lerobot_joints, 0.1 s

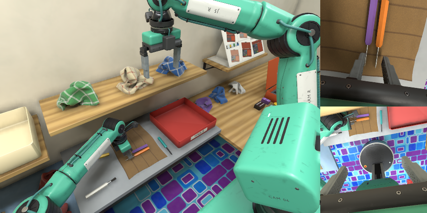R joints 155 9 -123 70 -27 102 -132, 500 -38 1346, 0 0 -100, 0 -100 0, 110. L joints 84 32 -84 94 91 -84 -33, 612 88 878, -2 -19 -98, -100 7 1, 34. Torso joints 545. Base. Camera 65 281 1605, 64 -46 -61, -59 -81 -1
{"right_j1.pos": 155.0, "right_j2.pos": 9.3, "right_j3.pos": -122.6, "right_j4.pos": 69.9, "right_j5.pos": -26.5, "right_j6.pos": 102.1, "right_j7.pos": -132.1, "right_grip.pos": 100, "left_j1.pos": 83.7, "left_j2.pos": 31.5, "left_j3.pos": -84.2, "left_j4.pos": 93.5, "left_j5.pos": 91.0, "left_j6.pos": -83.9, "left_j7.pos": -32.8, "left_grip.pos": 31, "t1.pos": 544.6, "forward.pos": 0.0, "left.pos": 0.0, "turn_left.pos": 0.0}

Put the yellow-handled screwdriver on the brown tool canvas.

{"right_j1.pos": 155.0, "right_j2.pos": 9.4, "right_j3.pos": -122.6, "right_j4.pos": 70.0, "right_j5.pos": -26.5, "right_j6.pos": 102.0, "right_j7.pos": -132.1, "right_grip.pos": 100, "left_j1.pos": 82.2, "left_j2.pos": 35.8, "left_j3.pos": -82.4, "left_j4.pos": 91.5, "left_j5.pos": 94.7, "left_j6.pos": -81.4, "left_j7.pos": -41.7, "left_grip.pos": 31, "t1.pos": 545.5, "forward.pos": 0.1, "left.pos": 0.2, "turn_left.pos": 0.0}
